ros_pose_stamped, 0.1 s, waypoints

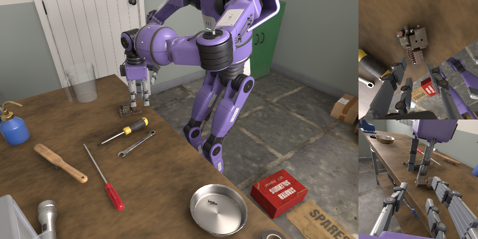R 396 -39 88, 62 71 -34, 75 -66 1, 50. L 479 57 66, -1 0 -100, -45 -89 1, 43. Camera 844 865 612, -46 -65 -60, -82 57 0
right_pose: {position: {x: 0.3959, y: -0.0386, z: 0.0878}, orientation: {x: -0.745, y: -0.339, z: -0.524, w: 0.235}}
right_gripper: {position: 0.0500}
left_pose: {position: {x: 0.4790, y: 0.0567, z: 0.0661}, orientation: {x: 0.973, y: -0.229, z: -0.003, w: 0.002}}
left_gripper: {position: 0.0430}

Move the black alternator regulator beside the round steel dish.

right_pose: {position: {x: 0.3963, y: -0.0386, z: 0.0873}, orientation: {x: -0.745, y: -0.337, z: -0.523, w: 0.239}}
left_pose: {position: {x: 0.4792, y: 0.0523, z: 0.0332}, orientation: {x: 0.977, y: -0.211, z: -0.004, w: 0.002}}
